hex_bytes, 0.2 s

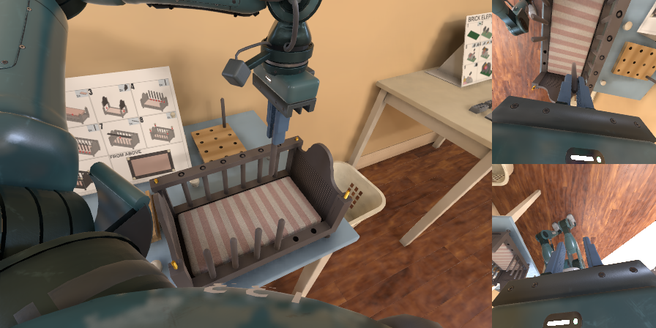R 488 212 34, -19 97 -16, 64 0 -77, 35. L 53 251 326, -1 100 0, -41 -1 91, 11. Base. Head 36 45. Camera 512, 0 71 71, 100 0 0

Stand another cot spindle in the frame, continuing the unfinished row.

800800800800800800AF47D65D2959800800800FFF800800800800800
